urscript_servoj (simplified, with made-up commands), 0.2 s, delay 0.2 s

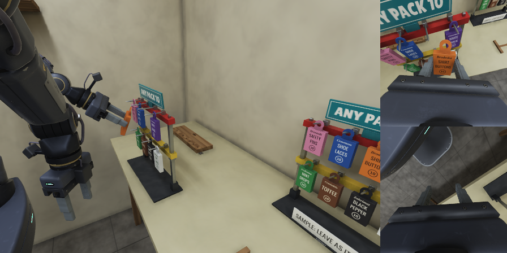R joints -16 41 32 123 -48 49 120, 292 2 198, -1 0 -100, 58 82 0, 60. L joints -37 6 -44 133 -12 -9 -22, 468 236 316, 77 -11 -63, -27 -95 -16, 50. Torso joints 574. Base. Camera 353 -471 559, 45 81 -38, 87 -49 -2
right: servoj([-0.2777, 0.7075, 0.5506, 2.1423, -0.8412, 0.8471, 2.0935])
right: rq_move(116)
left: servoj([-0.6422, 0.1075, -0.7760, 2.3286, -0.2172, -0.1653, -0.3797])
left: rq_move(138)
set_torso([0.574])
set_base([0.000, 0.000, 0.0000])

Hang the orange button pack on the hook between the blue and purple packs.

left: servoj([-0.4454, 0.2915, -0.6965, 2.4369, -0.2619, -0.7081, -0.1538])
left: rq_move(149)
set_base([0.000, 0.000, 0.0003])
